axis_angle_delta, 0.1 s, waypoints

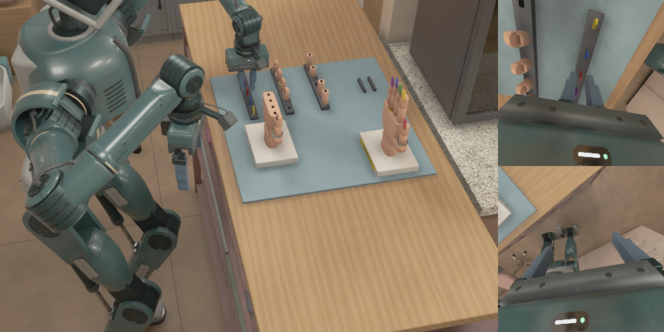R 353 -298 1219, 0 0 -100, 0 -100 0, 110. L 371 307 929, 0 0 -100, -94 -35 0, 18. Base. Camera 619 -1283 2215, -11 70 -70, 99 15 0

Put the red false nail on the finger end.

right position: 0.0 0.0 0.0; rotation: 0.52 0.85 -0.04 0.3
left position: 0.0 0.1 -0.3; rotation: -0.40 -0.23 -0.89 0.5; gripper: 0.0
base: 0.0 0.0 0.0
